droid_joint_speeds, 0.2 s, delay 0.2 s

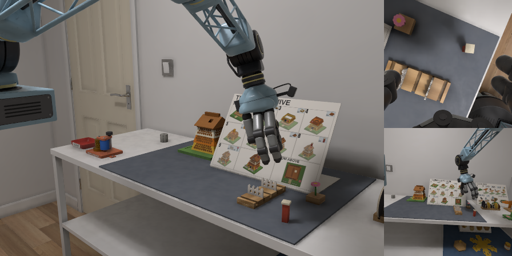R joints 85 70 70 106 87 -69 4, 575 -490 178, 4 -29 -96, -96 -28 5, 124, tips 0 -77 176, 30 71 178, 0 71 178, -30 -25 119. Torso joints 662. Camera -246 -942 443, 73 65 -22, 66 -75 -2

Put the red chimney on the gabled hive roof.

[0.02, 0.17, -0.23, -0.14, -0.18, 0.18, -0.04, 0.19, 0.000, 0.000, 0.000, 0.000, 0.000, 0.000, 0.000, 0.000, 0.000, 0.000, 0.000, 0.000, 0.000]
